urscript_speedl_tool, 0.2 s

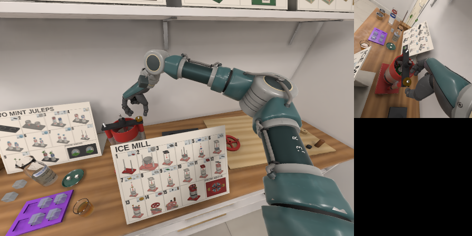R -165 282 404, 0 100 1, -99 0 12, 46, tips 15 16 124, 24 77 125, 6 77 125, -10 41 66, -21 39 60. Base. Head -14 37. Camera 571, 0 61 79, 100 0 0

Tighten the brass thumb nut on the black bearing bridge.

speedl(in_tool([0.004, -0.004, 0.004, -0.01, 0.00, -0.72]), a=5)
rq_move(131)
set_thumb([0.000, 0.000, 0.000])
set_index([0.000, 0.000, 0.000])
set_middle([0.000, 0.000, 0.000])
set_ring([0.000, 0.000, 0.000])
set_little([0.000, 0.000, 0.000])
set_base([0.000, 0.000, 0.00])
set_head([0.00, 0.00])
